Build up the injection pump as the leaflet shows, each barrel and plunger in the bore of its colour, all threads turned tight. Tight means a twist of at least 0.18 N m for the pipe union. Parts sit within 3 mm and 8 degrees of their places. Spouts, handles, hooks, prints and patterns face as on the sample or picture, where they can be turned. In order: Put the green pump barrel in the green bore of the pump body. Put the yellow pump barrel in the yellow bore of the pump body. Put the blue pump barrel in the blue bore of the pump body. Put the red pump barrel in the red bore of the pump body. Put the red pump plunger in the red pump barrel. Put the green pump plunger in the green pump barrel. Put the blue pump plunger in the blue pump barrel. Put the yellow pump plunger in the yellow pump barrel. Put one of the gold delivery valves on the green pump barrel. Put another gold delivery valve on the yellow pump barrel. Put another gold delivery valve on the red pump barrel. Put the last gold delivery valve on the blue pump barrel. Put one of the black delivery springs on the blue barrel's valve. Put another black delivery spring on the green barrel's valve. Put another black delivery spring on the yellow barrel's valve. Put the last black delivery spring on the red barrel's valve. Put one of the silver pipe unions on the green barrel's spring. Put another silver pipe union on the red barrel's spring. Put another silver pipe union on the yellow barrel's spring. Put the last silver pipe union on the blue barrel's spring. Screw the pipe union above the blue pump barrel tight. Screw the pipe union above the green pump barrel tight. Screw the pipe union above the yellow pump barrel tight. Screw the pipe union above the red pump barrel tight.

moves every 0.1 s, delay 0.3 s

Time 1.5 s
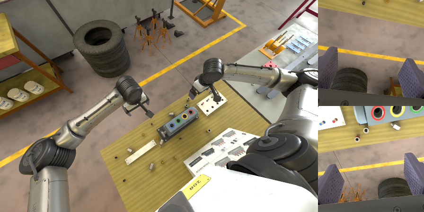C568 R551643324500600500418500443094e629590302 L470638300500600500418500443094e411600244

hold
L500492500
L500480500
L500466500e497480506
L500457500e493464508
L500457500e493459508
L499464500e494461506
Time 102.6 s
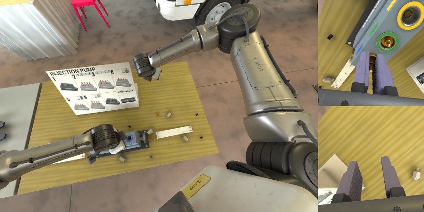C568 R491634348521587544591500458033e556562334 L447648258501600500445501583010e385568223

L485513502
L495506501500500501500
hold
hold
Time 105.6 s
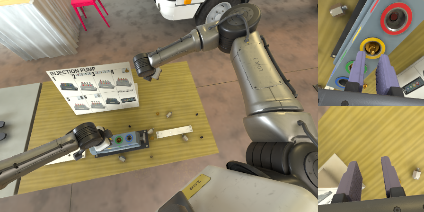C568 R491634348521587544591500458033e556562334 L434652263500600500445500583025e379569212

L546503536
L546506536
L545510535
L545513535e543515537
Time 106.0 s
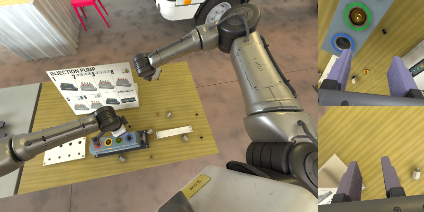C568 R491634348521587544591500458033e556562334 L449649275500600500445500583057e390569230

L543517535e545516534
L541522534
L540527532
L537532529
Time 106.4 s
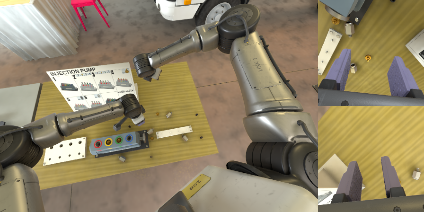C568 R491634348521587544591500458033e556563334 L470654292500600500445500583059e406575247

L533538527
L526546522
L520550516e540534504
L511546510
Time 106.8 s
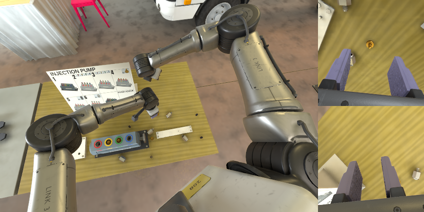C568 R491634348521587544591500458033e556562334 L486666304501600500445501583059e425585257

L505537505
L500523502
hold
hold
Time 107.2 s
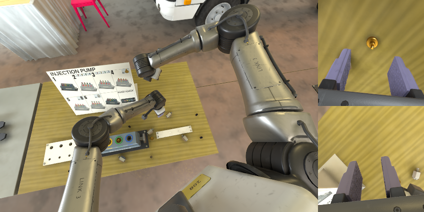C568 R491634348521587544591500458033e556562334 L494684311501600500445501583059e442599260

hold
hold
L499512499500500501460
L498522500500500501460
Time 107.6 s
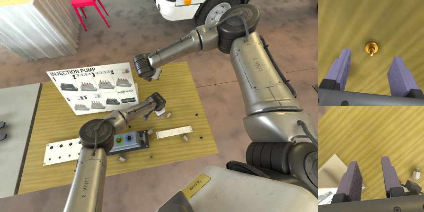C568 R491634348521587544591500458033e556562334 L494688311501600500445500583059e444603259

L499523499500500500460e508520493
L499515500500500500460e505516494
L499507500500500500460e502509496
L500502500500500500466
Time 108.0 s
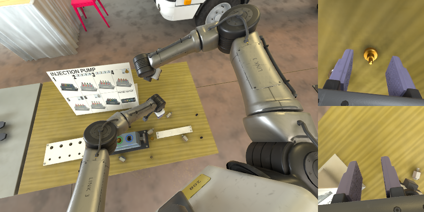C568 R491634348521587544591500458033e556562334 L494692311500600500445500583053e446606258

hold
hold
hold
hold
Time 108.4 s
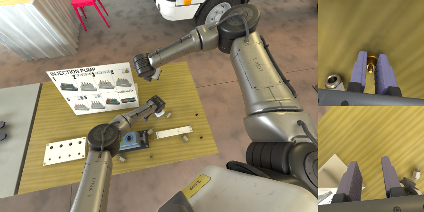C568 R491634348521587544591500458033e556562334 L494696311500600500445500583017e448610256

L500493500
L499484500
L496468498
L490454494
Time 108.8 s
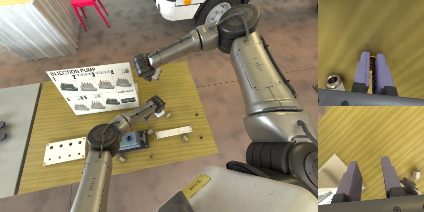C568 R491634348521587544591500458033e556562334 L494696310500600500445500583009e448610256

L482449488e460465502
L474453483e456465497
L468459478e454468491
L464464474
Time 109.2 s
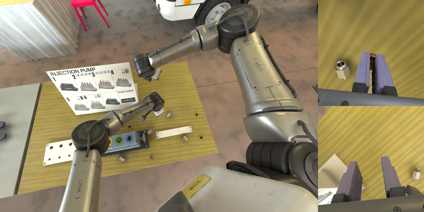C568 R491634348521587544591500458033e556562334 L492684309500600500445500583009e440603257

L460470472
L457476471
L456479470e456480472
L455482469e458480469
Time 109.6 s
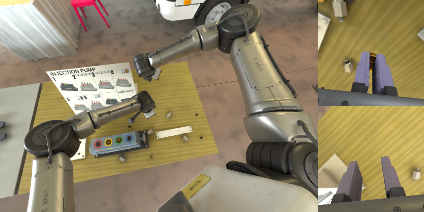C568 R491634348521587544591500458033e556562334 L478665300500600501445499583010e421589254

L454485468e459481465
L453488468e461483462
L453490468
L454491467
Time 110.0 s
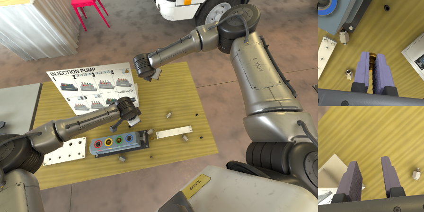C568 R491634348521587544591500458033e556562334 L460657287500600501445499583010e402581243

L454493467
L453496468
L453498468e476491451
L454501469e481491454
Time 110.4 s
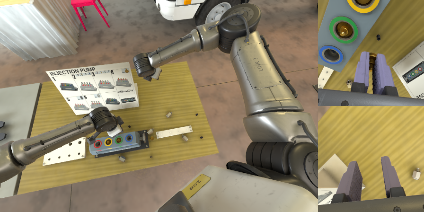C568 R491634348521587544591500458033e556562334 L441652274500600500445500583010e387574226

L462504473
L471507480
L485505489
L494503497
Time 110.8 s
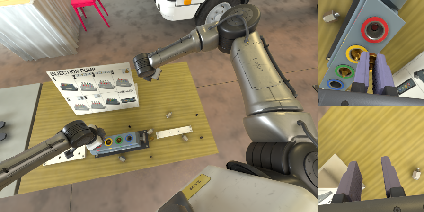C568 R491634348521587544591500458033e556562334 L422653261500600500445500583010e377571206

hold
hold
L501503500
L502507500
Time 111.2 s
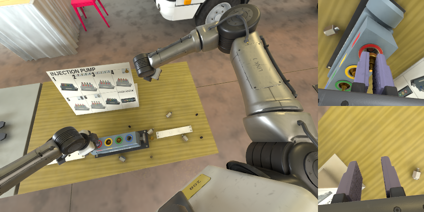C568 R491634348521587544591500458033e556562334 L416654257500600500445500583010e374572197

L501510500
L500509500
L500507500
L501506500
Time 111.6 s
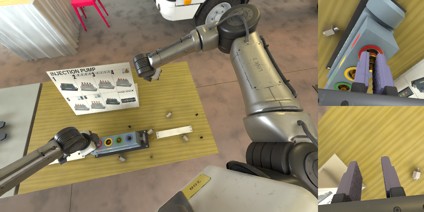C568 R491634348521587544591500458033e556562334 L417656257500600500445500583010e374572198

L501504500
hold
hold
hold
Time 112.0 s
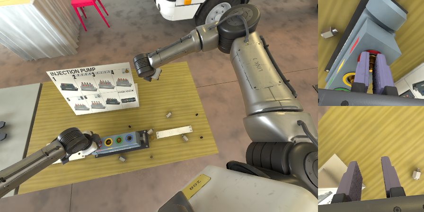C568 R491634348521587544591500458033e556562334 L417659257500600500445500583010e375574199

L500500501500500500510
hold
hold
hold
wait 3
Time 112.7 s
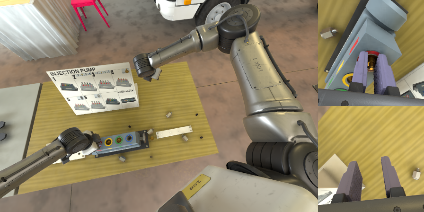C568 R491634348521587544591500458033e556562334 L417659257500600500445500583014e375575199

hold
L500493500
L500484500
L500471500
L500461500
L500454500e498473491
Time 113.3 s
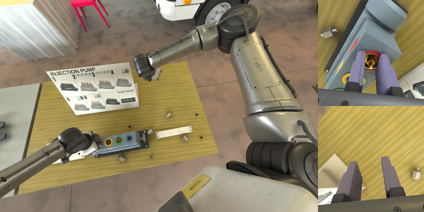C568 R491634348521587544591500458033e556562334 L417659257500600500445500583020e375574198

L500454500e498472491
L500454500
L501456500
L500461500
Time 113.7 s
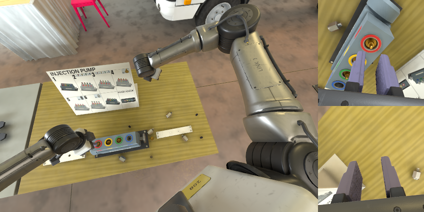C568 R491634348521587544591500458033e556562334 L417646257500600500445500583020e374566195

L500470500
L500484500
hold
L500500500
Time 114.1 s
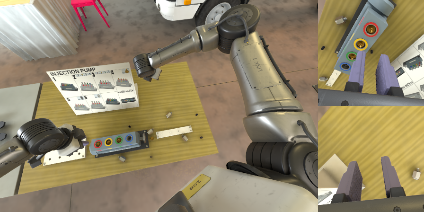C568 R491634348521587544591500458033e556562334 L417628257500600500445500583020e373557192

hold
B499500501
B491504509
B478510523
B463517539
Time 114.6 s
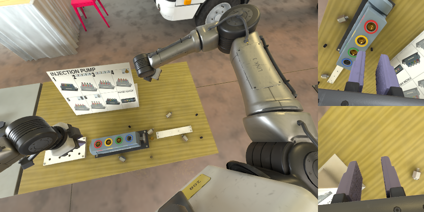C568 R491634348521587544591500458033e556562334 L417622257500600500445500583020e373556191

B454522550
B451525553
B457525548
B468521537
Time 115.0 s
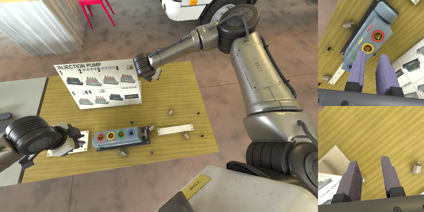C568 R491634349521587544591500458033e556563334 L417622258500600500445500583020e373556191

B483512520
hold
hold
hold
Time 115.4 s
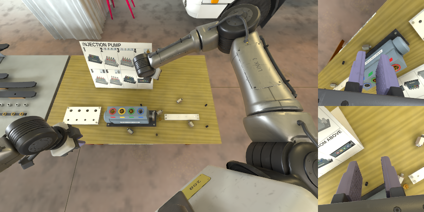C568 R491635348521587544591499458033e556562335 L417622257500600500445500583020e374555191

L500500499500500500500
hold
hold
hold
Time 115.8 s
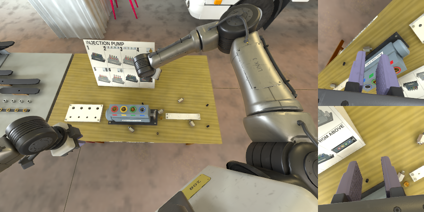C568 R491634349521587544591500458033e556563334 L417622257500600500445500583020e373556191

hold
R502500500500499500511
R514498500502494499500
R527496499505489498500
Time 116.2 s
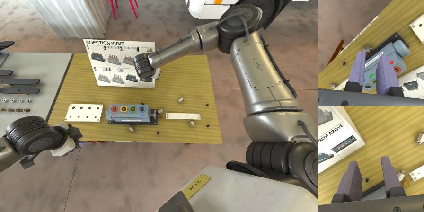C568 R491634348521587544591500458033e556562334 L417622257500600500445500583020e373556191

R538497489506486498500
R541500476506486498500
R536506465506486499500
R529511459506486499500e520505498
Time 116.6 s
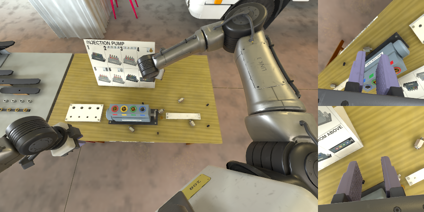C568 R496634348519586548594500465035e562561334 L417622257500600500445500583020e373556191

R521518456506486499500e505510500
R514524456506486499500e497525501 Le500499500
R506531457506486500500e490539501
R501536460506486500500e480542500
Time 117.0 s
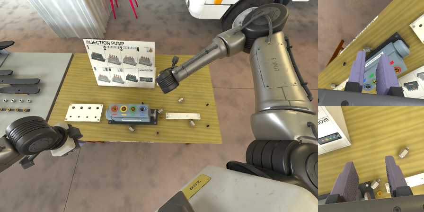C568 R511636335509581558599500485044e575562333 L417622257500600500445500583020e373556191

R495540465506486500500e474542499
R490544470506485500500e479551494
R486547475506485501500e490560488
R484549480506486502500e499560484
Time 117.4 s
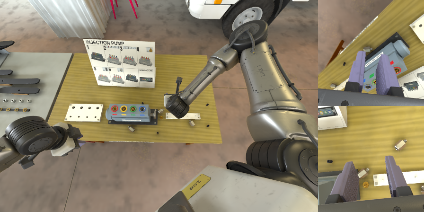C568 R514645320498576565600500502044e571575334 L417622257500600500445500583020e373555191

R481549486506486502500e501555481
R479548491506485502500e501546481
R480541495506485502500e500535484
R484532497505486502500
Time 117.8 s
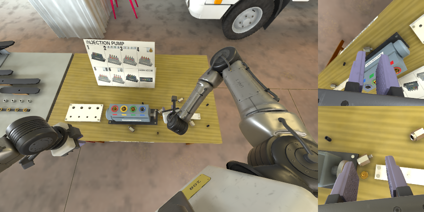C568 R509666307482569570597500525044e566597330 L417622257500600500445500583020e373555191

R490518500503491502500
hold
hold
hold
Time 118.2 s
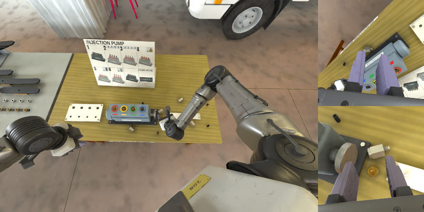C568 R501683304466563570590500544044e565612323 L417622257500600500445500583020e373555191

hold
hold
hold
R500500501
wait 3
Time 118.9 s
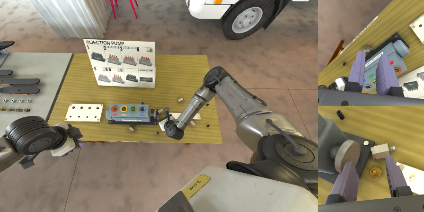C568 R500685304463562570588500547044e565613323 L417622257500600500445500583020e373555191

R499509503500500500477
R498518506
R497521507
R497517506
R498510504
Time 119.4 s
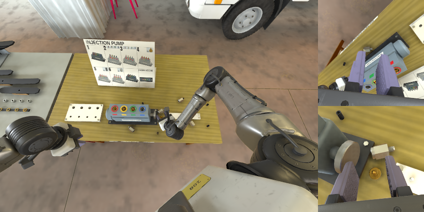C568 R500686305463562570589500546044e565613323 L417622257500600500445500583020e373555191

hold
hold
R500500500
hold
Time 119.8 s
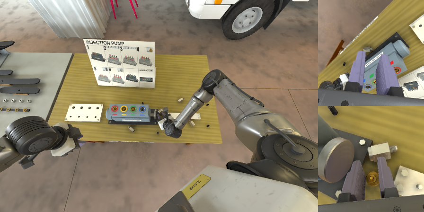C568 R499693308463561570589500547021e563616321 L417622257500600500445500583020e373555191

hold
R500500500500500500479
hold
hold
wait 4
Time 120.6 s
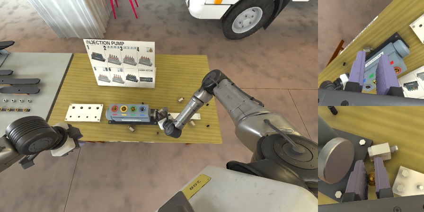C568 R499693308463562570588500547012e563616321 L417622257500600500445500583020e373555191

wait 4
R500500499
hold
hold
hold
R500494500
R500484500
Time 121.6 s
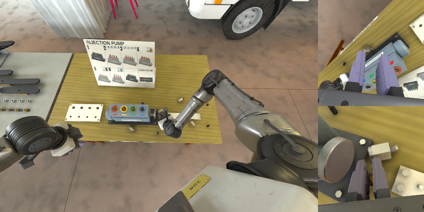C568 R499693307463562570589500547010e563616321 L417622257500600500445500583020e373555191

R499467501
R497453501e504475513
R494446501
R491445501
R486446501
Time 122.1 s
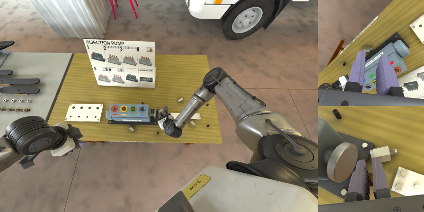C568 R499686307463562570588500547010e565613323 L417622257500600500445500583020e373555191

R481448501
R473453502e479477508
R465459502
R457471503
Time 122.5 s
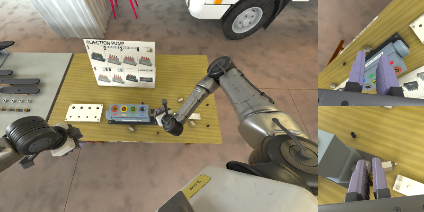C568 R496667307463562569588500547010e565602328 L417622257500600500445500583020e373555191

R453486503
R462504502
R475517501
R490516500
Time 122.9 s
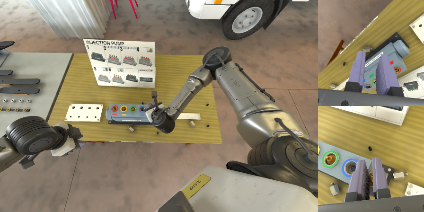C568 R482647308463562570589500547010e555594330 L417622257500600500445500583020e373555191

hold
hold
hold
R500505500
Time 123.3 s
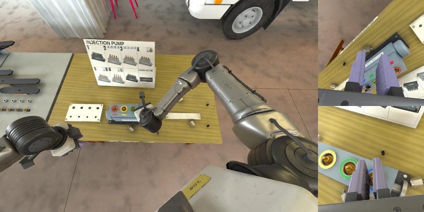C568 R470651309463562570589500546010e545596329 L417622257500600500445500583020e373555191

R500508501
R500509501
R500508500
R500507500
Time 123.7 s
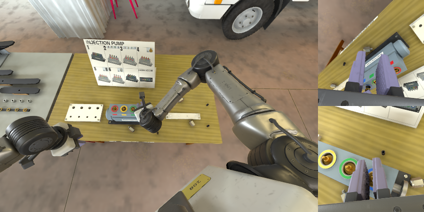C568 R471652309463562570589500547010e545597328 L417622257500600500445500583020e373555191

R500505500
R500503500
hold
hold
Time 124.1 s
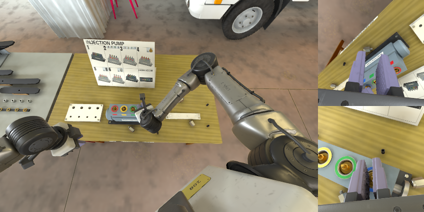C568 R471655309463562570588500547010e545599328 L417622257500600500445500583020e373555191

hold
R500500500500500500511
hold
hold
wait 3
